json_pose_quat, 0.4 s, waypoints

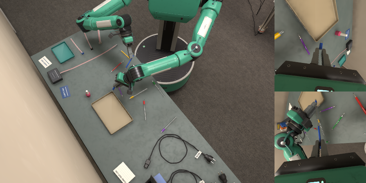R 535 -207 196, 61 29 -74, -66 -34 -68, 6. L 690 -271 86, 5 -60 -80, 2 -80 60, 10. Camera 1372 -20 1472, -43 -8 -90, -17 99 0
{"right": {"position": [0.535, -0.207, 0.196], "rotation": [0.305, -0.794, 0.489, -0.196], "gripper": 0.006}, "left": {"position": [0.690, -0.271, 0.086], "rotation": [0.317, 0.948, 0.017, 0.022], "gripper": 0.010}}

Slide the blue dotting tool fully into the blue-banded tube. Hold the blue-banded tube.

{"right": {"position": [0.556, -0.219, 0.179], "rotation": [0.307, -0.795, 0.485, -0.196], "gripper": 0.000}, "left": {"gripper": 0.008}}
